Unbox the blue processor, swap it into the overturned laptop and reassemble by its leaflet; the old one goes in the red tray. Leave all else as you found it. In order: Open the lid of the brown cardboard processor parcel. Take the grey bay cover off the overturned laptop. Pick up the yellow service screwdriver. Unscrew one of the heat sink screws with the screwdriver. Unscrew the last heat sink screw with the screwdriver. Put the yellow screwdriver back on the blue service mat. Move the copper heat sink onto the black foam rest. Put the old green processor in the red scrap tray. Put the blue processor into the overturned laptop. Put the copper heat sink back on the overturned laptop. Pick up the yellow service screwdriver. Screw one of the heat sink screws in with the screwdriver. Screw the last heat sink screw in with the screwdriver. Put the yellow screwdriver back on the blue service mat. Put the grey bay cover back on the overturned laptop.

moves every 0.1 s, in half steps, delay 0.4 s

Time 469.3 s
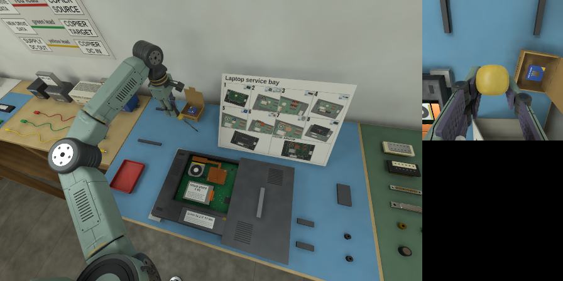C557 R443645386501600500526500597031e394609312

R471562508
R477556506
R487546505
R490542501
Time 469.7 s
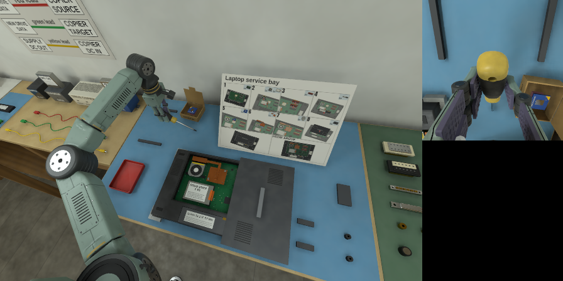C557 R432657388501600500525499597031e389615310

R494538500501500504510
R496522501
R498508501501502502500
hold
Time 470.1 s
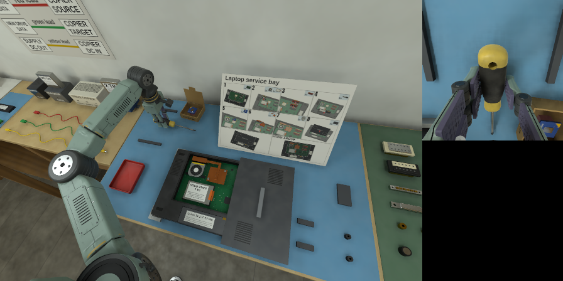C557 R428668390501600500525499597031e386621310

hold
hold
R502492499
R502482499
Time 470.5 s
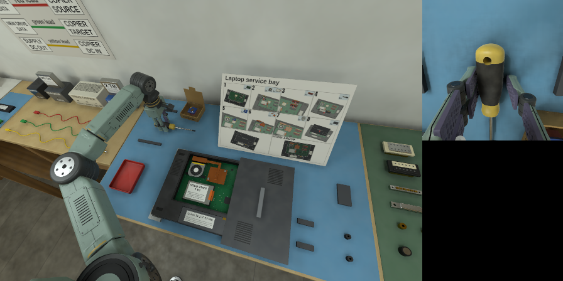C557 R427672390500600501526499597041e386622310

R500468500
R501456497500500500537
R509448490500508500500
R524450477500518500500
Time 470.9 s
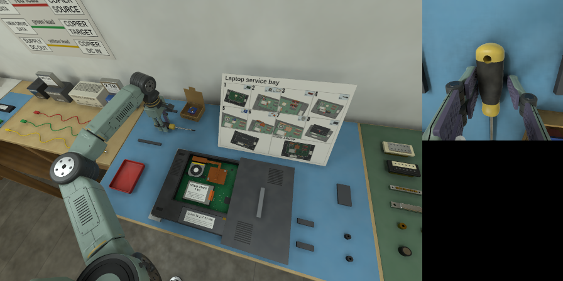C557 R427671390500600501526499597041e386621310

R545468453498532501500
R564488434498546501500
R573496424500554500500
R576496421500556500500e491480486
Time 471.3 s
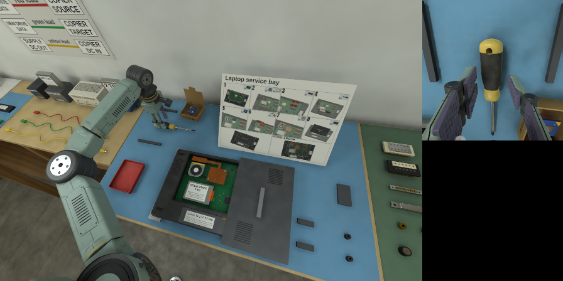C557 R429662388500600501530499595050e387616309

R576496419498556501500e499472490
R578496418497558499500
R578498420497558499500
R577498423497556499500
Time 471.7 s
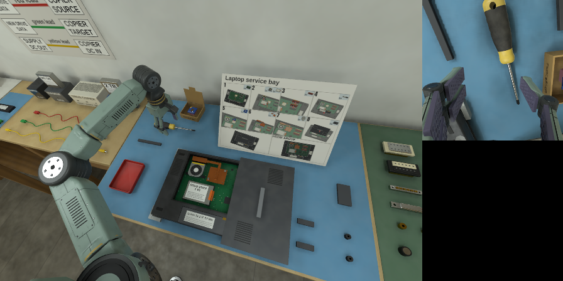C557 R443658374500600502560499580078e384614306

R578496420498556501500
R576496421498556501500
R576496421497556499500
R574498421497554499500
